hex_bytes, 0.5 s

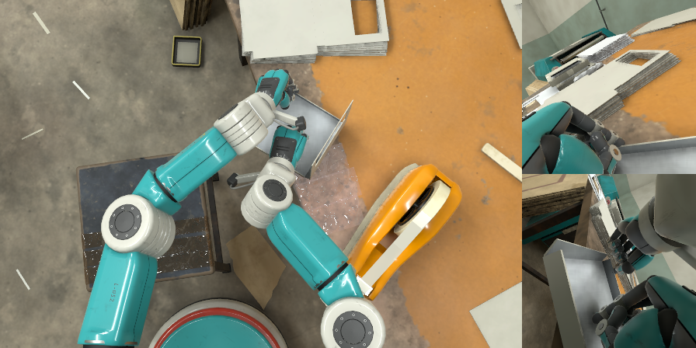R 57 820 184, 29 92 25, 12 -30 95, 0, tips 14 29 54, 11 31 82, 4 29 49, -6 26 44, -15 26 39. L 65 814 266, 51 85 9, -6 14 -99, 0, tips 14 -30 53, 11 -33 83, 4 -29 49, -7 -27 44, -15 -25 39. Camera 829, 1 99 15, 100 -1 0

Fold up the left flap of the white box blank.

800800800800800800FFF8008008007FF81C8018008008008008008008008008008247C077378E80B929FFF8008008008008107FF800800800800800800800800800
